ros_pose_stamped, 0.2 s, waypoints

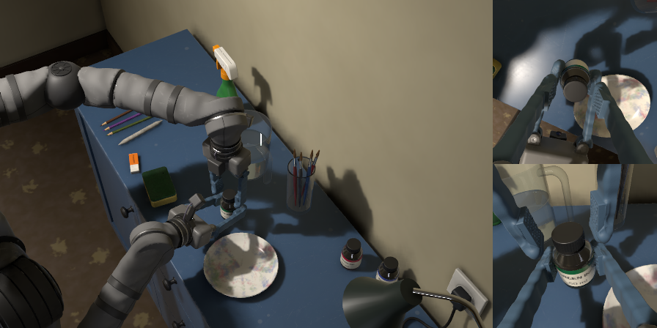R 564 -165 871, 93 0 -37, 0 -100 0, 40. L 558 -164 922, 0 0 -100, 11 -99 0, 48. Camera -57 -838 2131, 45 45 -77, 69 -72 -2
right_pose: {position: {x: 0.5639, y: -0.1652, z: 0.8706}, orientation: {x: -0.829, y: -0.002, z: -0.560, w: 0.001}}
right_gripper: {position: 0.0403}
left_pose: {position: {x: 0.5580, y: -0.1644, z: 0.9222}, orientation: {x: -0.998, y: -0.056, z: 0.002, w: 0.001}}
left_gripper: {position: 0.0480}

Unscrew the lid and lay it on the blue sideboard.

right_pose: {position: {x: 0.5638, y: -0.1652, z: 0.8708}, orientation: {x: -0.829, y: -0.002, z: -0.560, w: 0.001}}
right_gripper: {position: 0.0307}
left_pose: {position: {x: 0.5582, y: -0.1647, z: 0.9212}, orientation: {x: -0.998, y: -0.056, z: 0.001, w: 0.000}}
